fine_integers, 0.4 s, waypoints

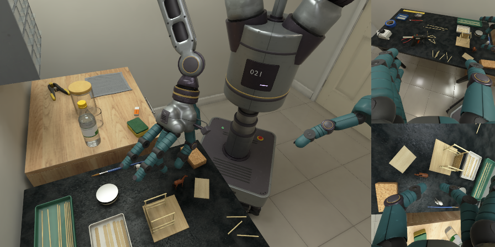R 729 -205 113, 41 0 -91, 80 -47 36, 39, tips 0 -35 232, 37 164 206, 0 32 234, -37 164 206. L 682 272 287, 71 -41 -57, -49 -87 0, 202, tips 0 120 232, 37 -117 234, 0 -117 234, -37 -117 234. Camera 1200 -13 753, -71 -23 -66, -35 93 6
72912,-20508,11293,24643,14799,5281,3933,0,-3520,23177,3685,16427,20622,0,3242,23445,-3685,16427,20622,68234,27234,28744,25032,-6596,13092,20170,0,11957,23179,3685,-11692,23447,0,-11692,23447,-3685,-11692,23447

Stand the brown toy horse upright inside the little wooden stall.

71472,-15643,8733,25582,12501,4939,3946,0,-3497,23210,3685,16356,20620,0,3275,23455,-3685,16356,20621,68321,27273,28681,25035,-6607,13091,20170,0,11957,23179,3685,-11692,23447,0,-11692,23446,-3685,-11692,23446
